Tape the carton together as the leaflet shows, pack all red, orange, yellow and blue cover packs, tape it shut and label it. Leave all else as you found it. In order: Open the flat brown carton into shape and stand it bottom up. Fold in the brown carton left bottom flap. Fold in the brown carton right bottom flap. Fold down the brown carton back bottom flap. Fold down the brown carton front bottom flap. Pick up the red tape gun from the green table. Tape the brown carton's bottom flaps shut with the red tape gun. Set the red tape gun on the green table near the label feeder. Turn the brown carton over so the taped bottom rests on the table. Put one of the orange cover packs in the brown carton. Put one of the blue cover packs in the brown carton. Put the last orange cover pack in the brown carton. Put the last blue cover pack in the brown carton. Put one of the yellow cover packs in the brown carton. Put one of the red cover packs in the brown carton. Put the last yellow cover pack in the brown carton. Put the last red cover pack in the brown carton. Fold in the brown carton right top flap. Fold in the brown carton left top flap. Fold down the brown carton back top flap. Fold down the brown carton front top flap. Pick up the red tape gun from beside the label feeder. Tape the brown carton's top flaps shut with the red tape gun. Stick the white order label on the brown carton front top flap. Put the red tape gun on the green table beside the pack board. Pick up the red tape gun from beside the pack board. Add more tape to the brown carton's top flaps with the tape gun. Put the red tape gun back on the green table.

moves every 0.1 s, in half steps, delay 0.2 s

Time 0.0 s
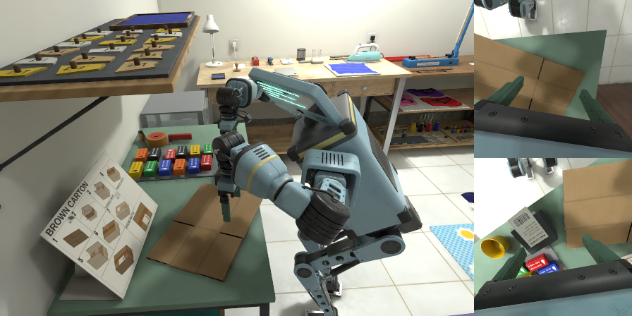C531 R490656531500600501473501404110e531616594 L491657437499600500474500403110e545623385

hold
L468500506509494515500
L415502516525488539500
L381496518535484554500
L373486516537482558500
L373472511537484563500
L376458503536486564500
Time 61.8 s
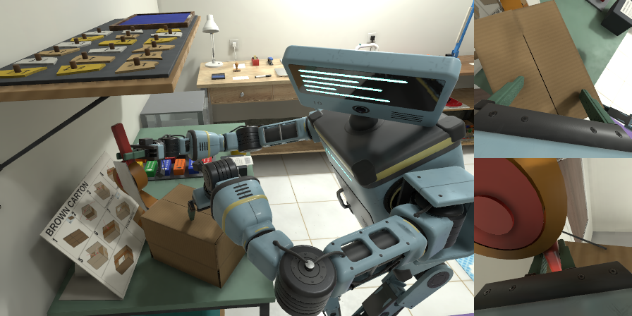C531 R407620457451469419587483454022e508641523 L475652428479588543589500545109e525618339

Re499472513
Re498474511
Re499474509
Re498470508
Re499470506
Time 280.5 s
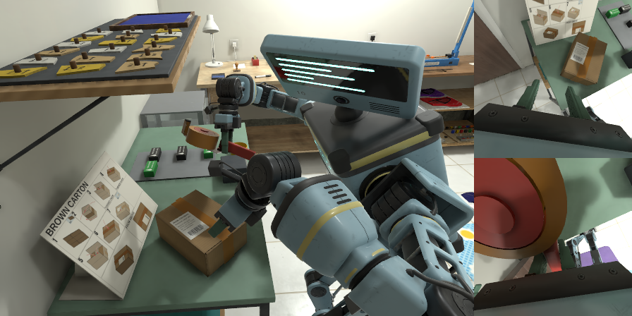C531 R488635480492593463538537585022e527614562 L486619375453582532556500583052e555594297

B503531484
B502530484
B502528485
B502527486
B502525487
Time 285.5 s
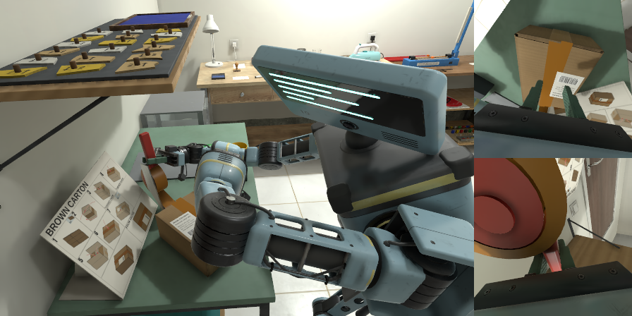C531 R414643487429473435570482431022e529655509 L475659435476594524429500429040e491592347

hold
R500498500 L500498500
hold
L501500503
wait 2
L504536498e498510503
L508570498e495526509
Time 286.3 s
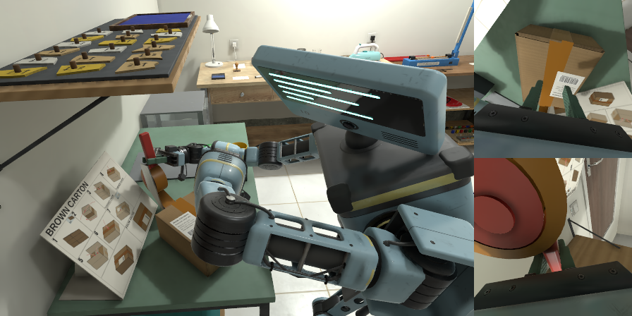C531 R414643487429473435570482431022e529655509 L475659436476594524429500429040e491592347

L508574498
R502498497 L506554499
R520496482 L503538499
R537496466500498500500 L503528499
R537496466 L503516499
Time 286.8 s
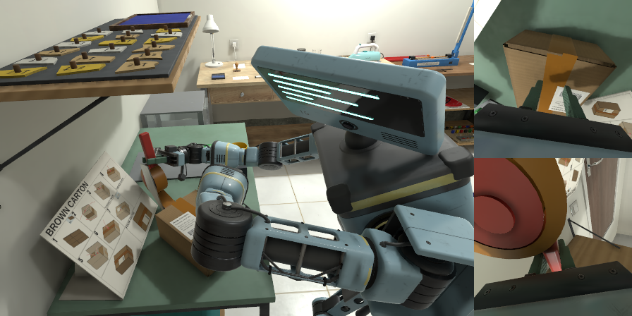C531 R415643486429473435570482431022e531657510 L476674435476594524429500429040e490599349

R526500476
R513500487
hold
hold
R498498499498500499500
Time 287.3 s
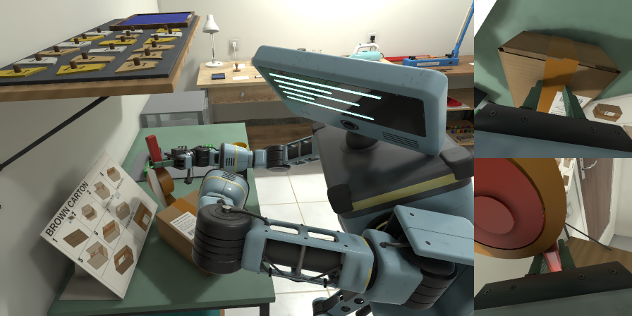C531 R422643480430473434571483432022e537661513 L476675435475594525429500429040e489599349

hold
R502498497
R506498494
R506498494
hold
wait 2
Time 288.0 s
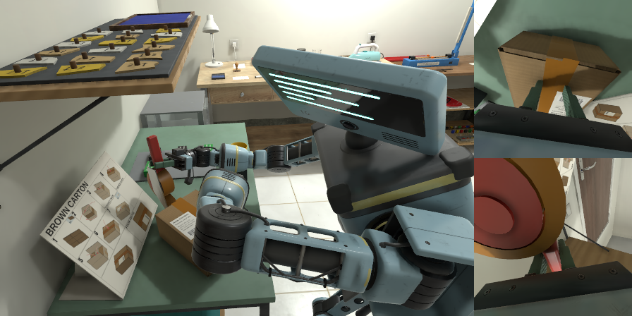C531 R423642479430473434571484431022e538661513 L476675435475594525429500429040e489599349

R502498497
R503494495
R502482497
R501470498
R501462498
R499460497
R499462497
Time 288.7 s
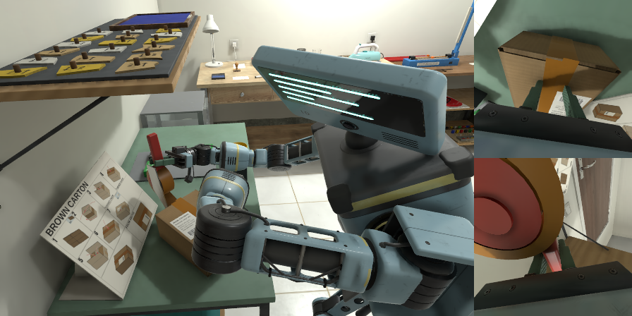C531 R423638479430473434571484431022e538659515 L476675435475594525429500429040e489599349

R501462498
R506464494500500500500
R509468489502500504500
R515476483504500505500
R520482479507500507500
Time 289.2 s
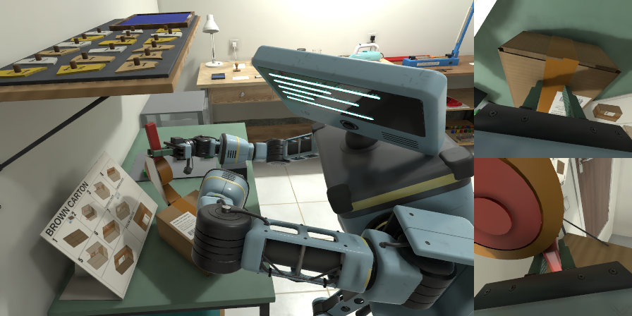C531 R424629478430473434571486431022e538656518 L476675435475594525429500429040e489599349

R525490475509500508500
R526494474507500507500
R520502479506500506500
R513504487504500505500
R509506489504500505500
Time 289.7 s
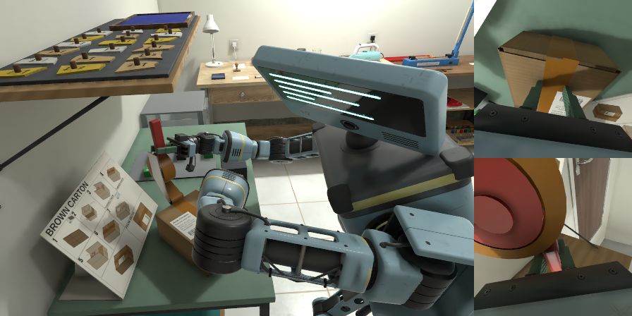C531 R430625472432473432572495431022e541657520 L476675435475594525429500429040e489599349

R509508489505500503500
R506510494
hold
R497510501502500501500
hold
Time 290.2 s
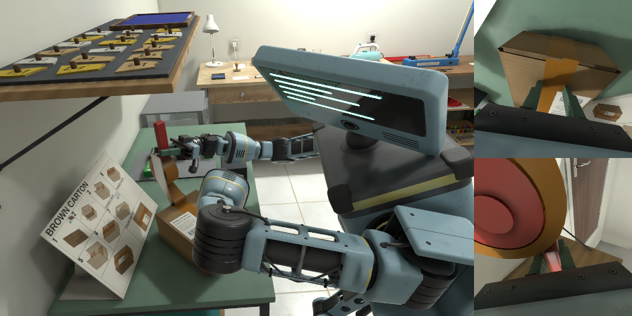C531 R432624469433472431572499430022e543657521 L476674435475594525429500429040e489599349

hold
R507510493500500500500
R516510482498500499500
R521510478498500496500
R518514483494500494500
R493530507484500483500
R466552533473500472500
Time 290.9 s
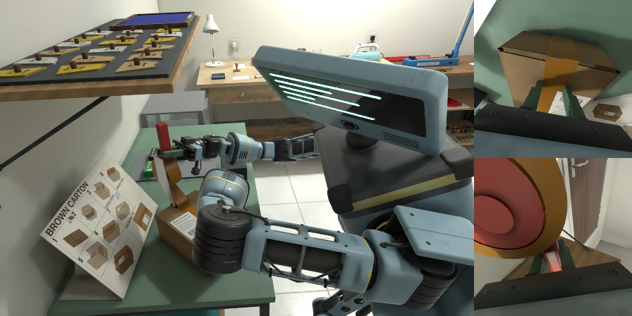C531 R436625466432472432572496430022e546658522 L476674435475594525429500429040e489599349

R452568548467500466500
R451570549465500465500
R451566549466500467500
R453568546466498467500
R454568544467498466500
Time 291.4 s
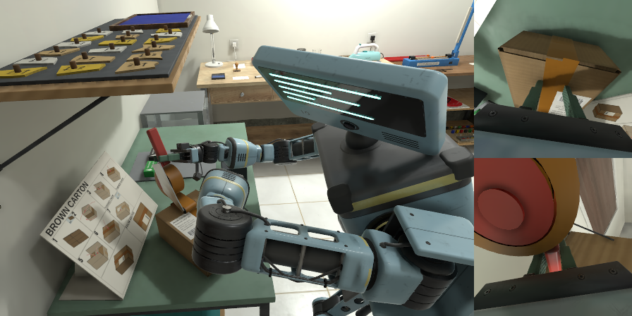C531 R427636476424474440565457437024e543659520 L476675435475594525429500429040e489599349

R454566544467500466500
R453558549466502467500
R456558545468500468500
R473540528479500480500
hold
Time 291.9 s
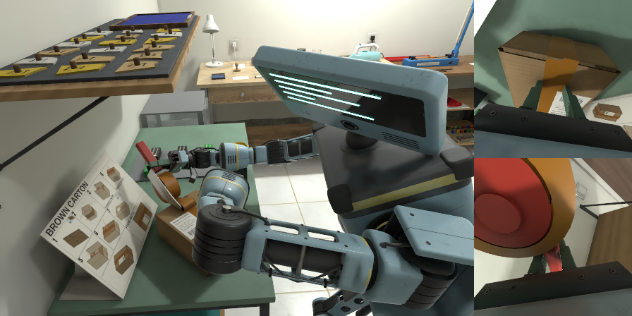C531 R414651488417482447544421458023e535656515 L476675435475594525429500429040e489599349

hold
hold
R499478502503500502500
R499452502506500506500
R500432500510500511500
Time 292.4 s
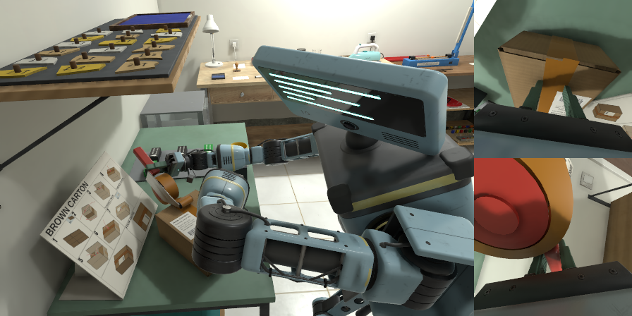C531 R412654490416484448539415463023e535655516 L476675435475594525429500429040e489599349

R506430494513500513500
R513420487517500518500
R518414483521500523500e507484516
R520410479524500526500
R518418483525500525500
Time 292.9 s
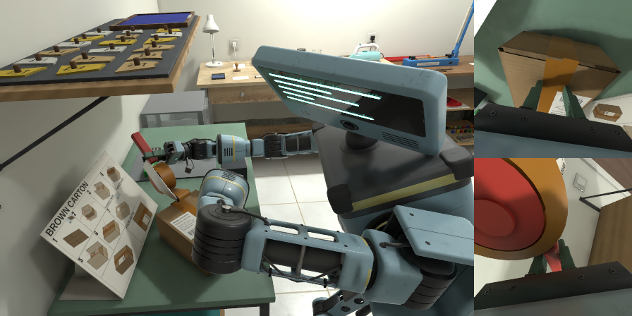C531 R414636488418481446549427453022e536649521 L476675435475594525429500429040e489599349

R512448488515498514500
R503482495504498505500
R498500499
hold
hold
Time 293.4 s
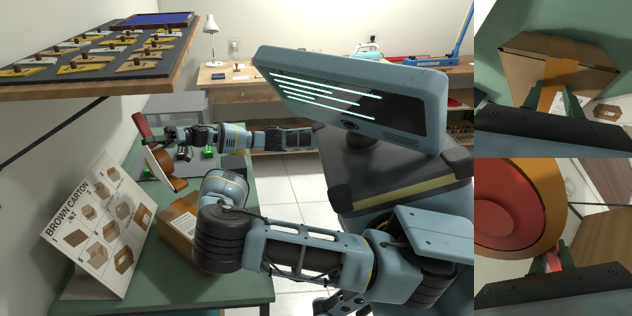C531 R417622485422477442559442444022e536646522 L476675435475594525429500429040e490599349

hold
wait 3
L500474500
L500432500
R500498500 L500400500
L503406499
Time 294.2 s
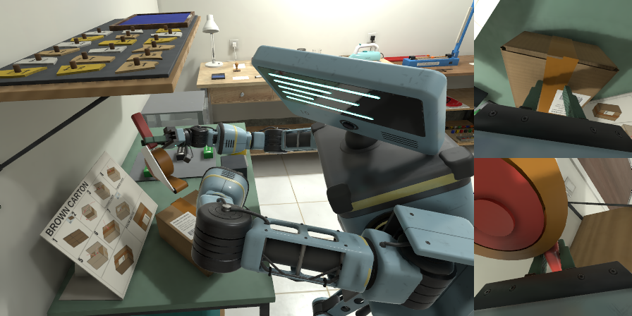C531 R417623485422477442559442444022e536646522 L476668435476594524429500429040e490596348

L502442501
L500480500
hold
hold
hold
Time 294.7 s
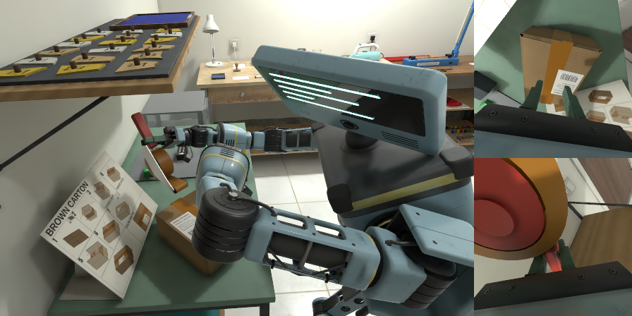C531 R417623485422477442559442444022e536646522 L476655435476594524429500429040e491589346

hold
L500502500
hold
L500502500
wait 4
B500498501
B500495502
B500493503
B499491504
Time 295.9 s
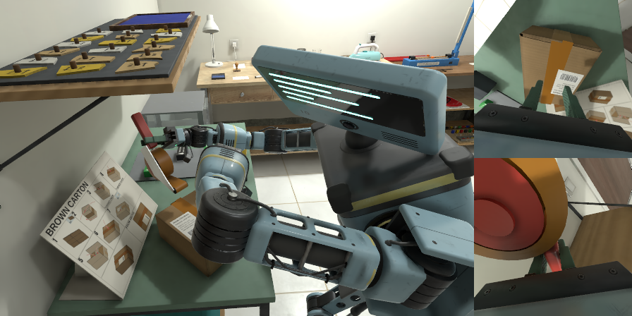C531 R417623485422477442559442444022e535646523 L476655435476594524429500429040e492589347

B499489505
B499487506
B499485507
B499483508
B500481509
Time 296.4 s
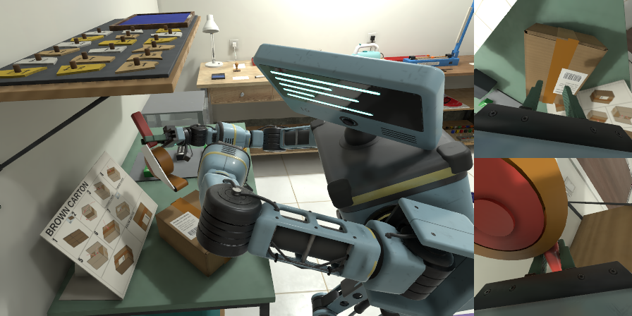C531 R416623487423477441560442445022e534646528 L477655439475594524431500428040e494590351

B499479510
B499477511
B499475512
B499473513
B499471513
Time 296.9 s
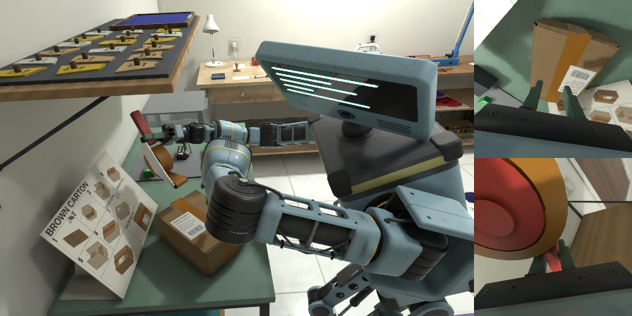C531 R415623492425477438562442447022e531646537 L477655446474594523433500425040e498590359

B499470514
B498469515
B498467515
B498465516
B499464517
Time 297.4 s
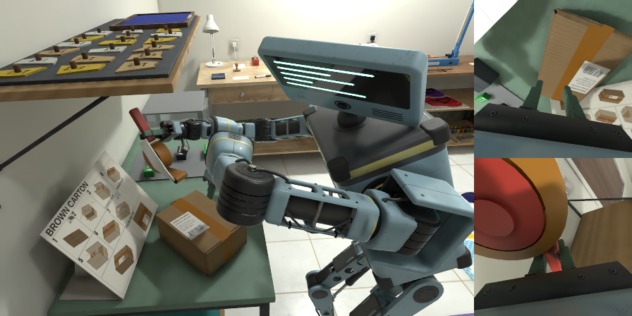C531 R412623498429477434565442451022e526646550 L477655455473594522437500422040e502590370

R499500502 B499464517
B499463517
B498461518
B498461518
B498461518
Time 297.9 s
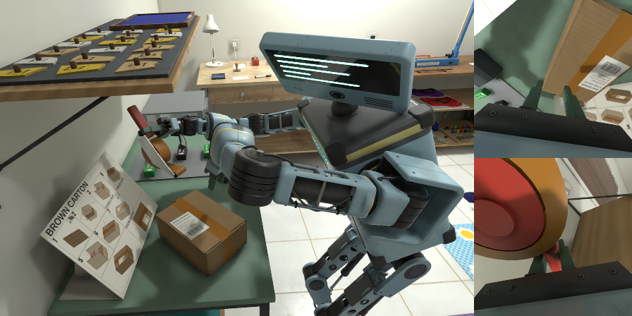C531 R409623506433477429568442455022e519646565 L476655467472594520442500418040e507590384

B499460519
B499460519
B498459519
B498459519
B498459519
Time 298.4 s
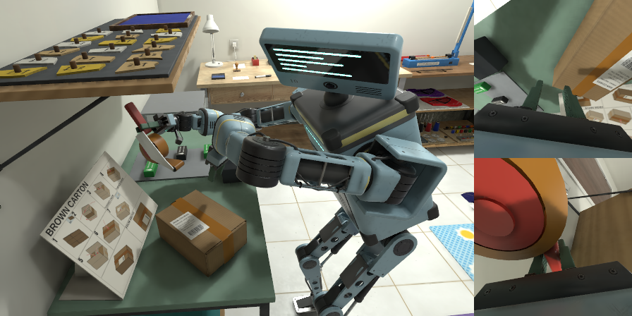C531 R405623514438477425571442460022e511646581 L475655480471594518448500414040e511590400

B499459519
B499460519
B499460519
B498460519
B498461519
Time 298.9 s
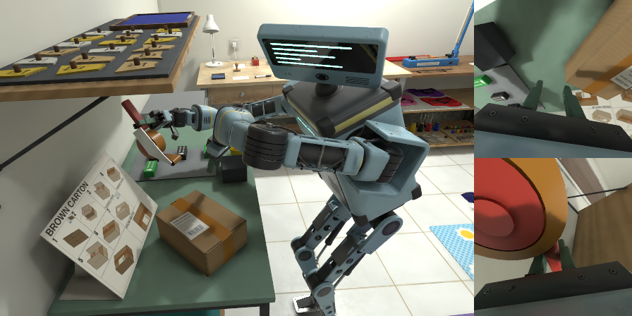C531 R400623522444477421573442465022e501646596 L472655494469594516455500411040e515590415

B498461518
B498462517
B499463517
B499464517
B499465516
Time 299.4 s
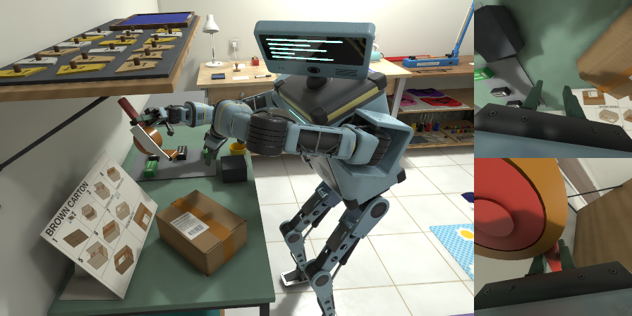C531 R395623530449477417576442470022e491646610 L469655506468594514461500408040e517590431

B498467515
B498469515
B499470515
B499471514
B499472513
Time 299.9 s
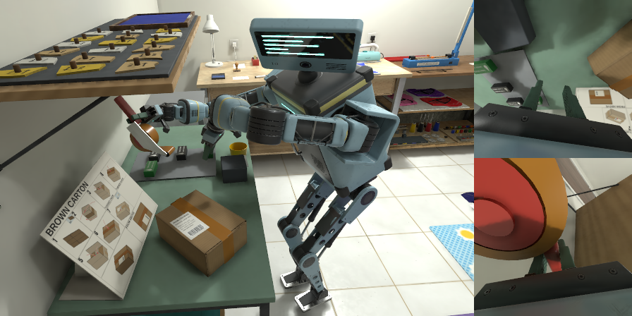C531 R391623536454477414577442475022e481646621 L466655517468594512466500406040e518590444

B499475511
B499476511
B499478510
B499480510
B499482508
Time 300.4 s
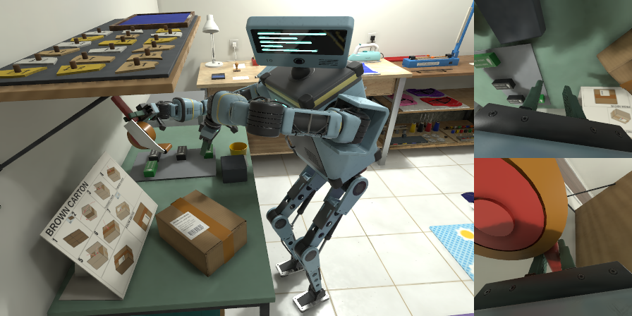C531 R387623540458477412578442478022e474646630 L463655524467594510471500404040e518590454

B499484507
B499487506
B499489506
B500491505
B500492504
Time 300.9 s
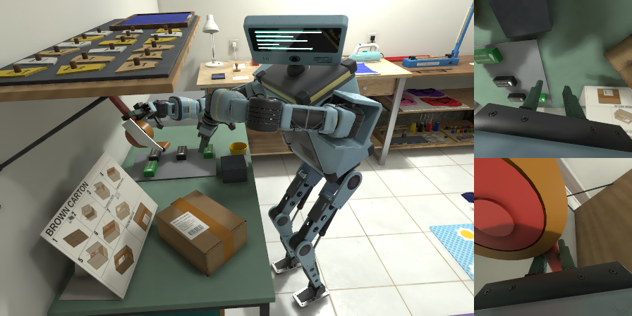C531 R384623543461477411579442480022e469646634 L460655529467594509473500404040e518590460

B500495502
B500497501
hold
hold
hold
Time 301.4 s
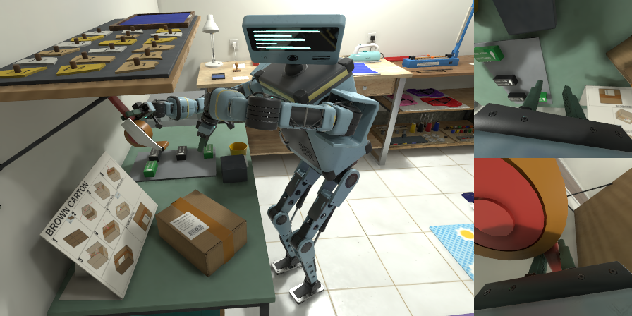C531 R383623544462477411579442481022e467646636 L460655531467594509474500403040e517590462

hold
R510516522525498513500
R517536545550494529500
R520546566561492535500
R522552570561488535500
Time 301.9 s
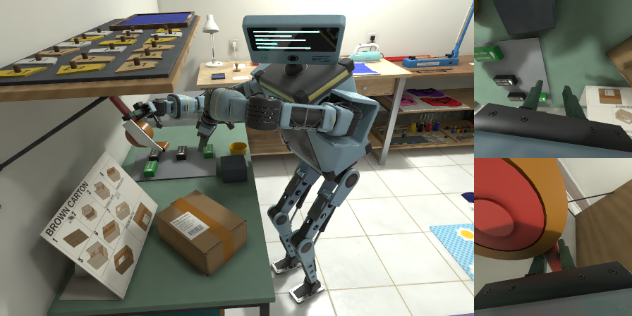C531 R385627548465489407585455473022e468641642 L460655531467594509474500403040e517590461

R522554570559482534500
R524554576558478536500
R526556580556474535500
R526558584554470534500
R526560587553466533500
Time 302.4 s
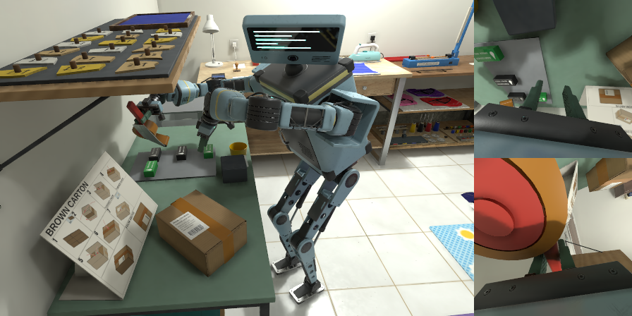C531 R391642568478530407597501477022e471630655 L460655531467594509474500403040e517590461

R527560590550462533500
R529560591549458530500
R529558591547456527500
R528558592545452526500
R529560593544448525500
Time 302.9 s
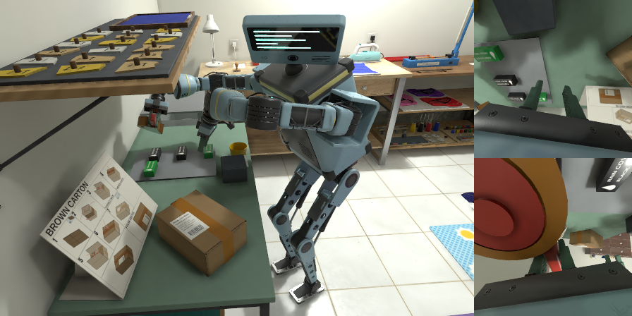C531 R398658592495565424593530520022e473626660 L460655531467594509474500403040e517590461

R528556592541444521500
R528554592542442516500
R526552587539442512500
R526550584536440510500
R523546580534438507500
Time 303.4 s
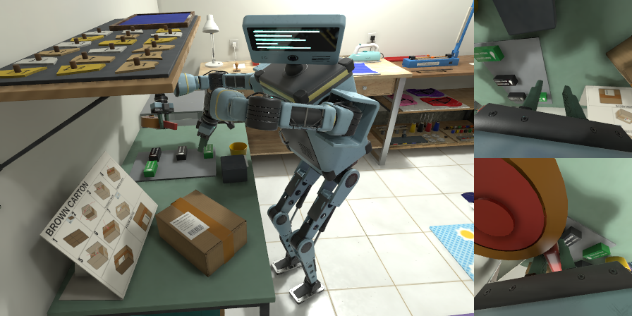C531 R406673618514588456563526573022e473624660 L460655531467594509474500403040e517590461

R522542579531436503500
R520542574529436499500
R517542564525444497500
R510562544518462497500
R504578521510480499500
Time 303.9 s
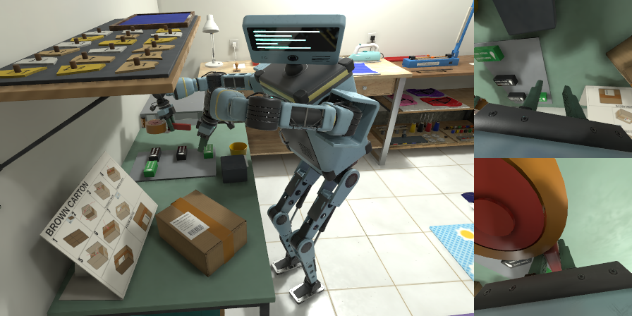C531 R412686638530595493512503599022e471625656 L460655531467594509474500403040e517590461

R501572506
R498548499501498503500
R498522499
R498506499
hold
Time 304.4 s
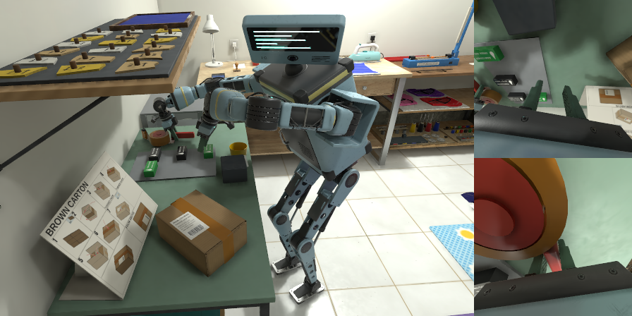C531 R412701641531595501503498600022e469631652 L460655531467594509474500403040e517590461

hold
R500500500501500503528
hold
hold
hold
hold
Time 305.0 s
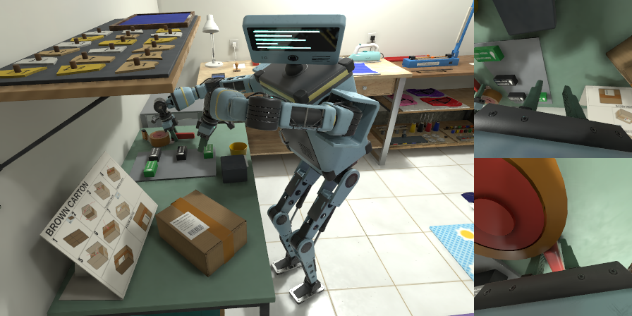C531 R412701641530595501503498600044e470631653 L460655531467594509474500403040e517590461

hold
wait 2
R500464500
R500426500
R500410500
R501418498
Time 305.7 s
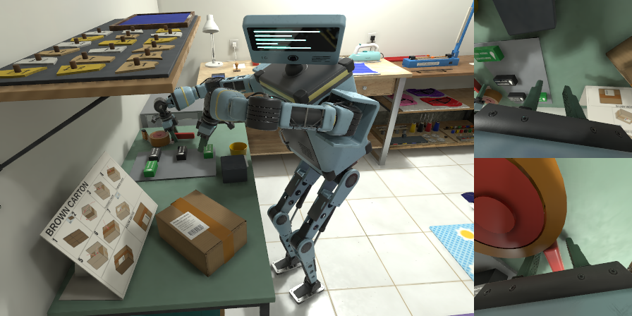C531 R412696641530595501503498600050e470628655 L460655531467594509474500403040e517590461

R500450500
R500484500
hold
hold
hold
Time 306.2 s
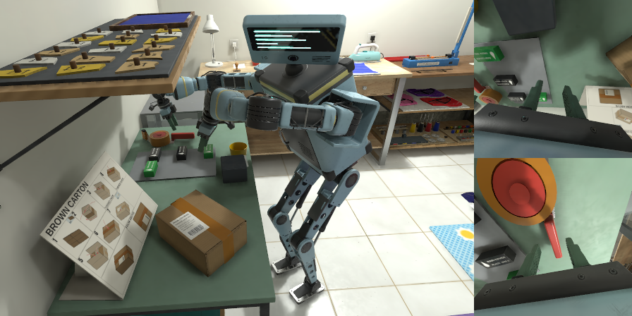C531 R412682641530595501503498600050e471624657 L460655531467594509474500403040e517590461

hold
R500500500
hold
hold
hold
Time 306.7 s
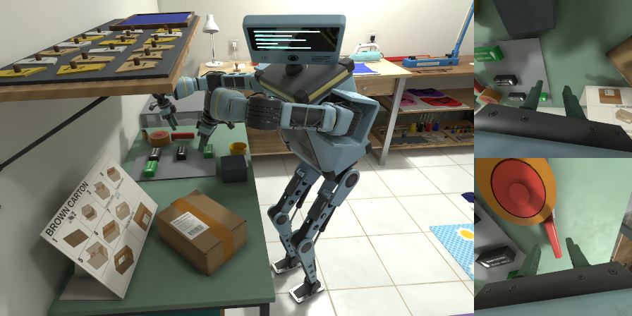C531 R412682641530595501503498600050e471624657 L460655531467594509474500403040e517590461

hold
hold
hold
hold
hold
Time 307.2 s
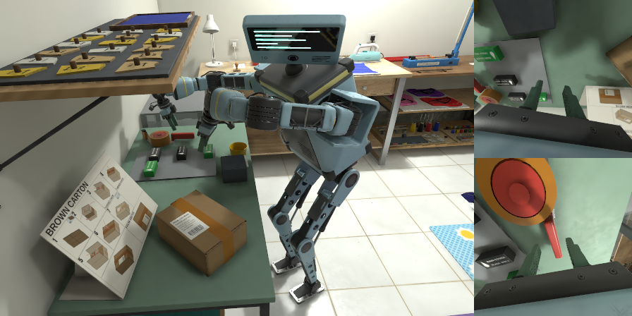C531 R412682641530595501503498600050e471624657 L460655531467594509474500403040e517590461

done
